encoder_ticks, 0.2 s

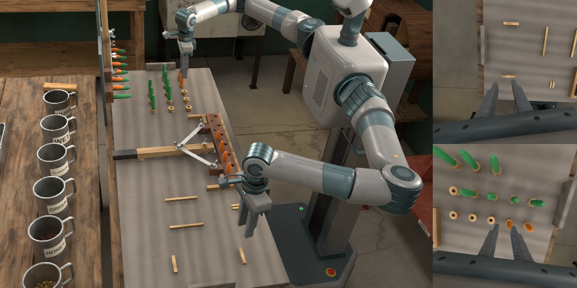R joints 81 69 -82 108 -93 91 -141, 539 -440 102, -1 1 -100, 0 -100 -1, 30. L joints 116 75 -112 105 -83 91 -141, 517 513 181, 0 -1 -100, 19 -98 1, 34. Torso joints 745. Base. Camera 861 1321 1204, -21 -74 -64, -97 21 8
2974,2831,1119,3276,995,3085,446,30,3367,2902,771,3238,1106,3082,446,34,745,0,0,2048

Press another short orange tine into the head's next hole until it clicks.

2971,2839,1119,3264,989,3083,425,30,3367,2901,771,3237,1106,3082,445,34,745,0,0,2048
